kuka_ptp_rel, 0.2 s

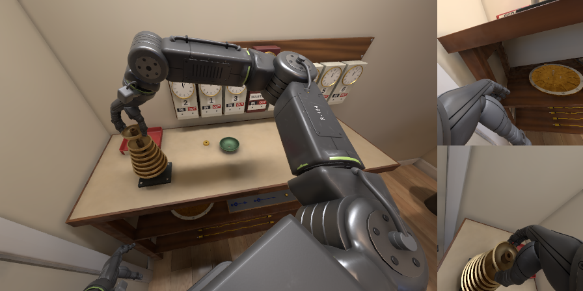R joints 109 36 -88 103 94 -64 32, 508 -24 1062, -7 8 -99, 76 65 0, 52, tips 13 7 104, 20 72 106, 5 72 105, -9 36 47, -18 35 43. L joints -28 21 -8 134 20 -59 31, 336 140 705, 1 -43 -90, -100 -5 1, 81, tips 13 10 103, 18 -89 104, 3 -89 105, -11 -90 102, -24 -88 86. Torso joints 637. Base. Head -33 44. Camera 121 -45 1311, 60 -40 -70, -55 -83 0

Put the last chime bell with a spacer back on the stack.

R: PTP_REL {A1 -1.15, A2 0.31, A3 -0.53, A4 0.96, A5 -1.48, A6 0.98, A7 0.65}
R: GRIP(37.6)
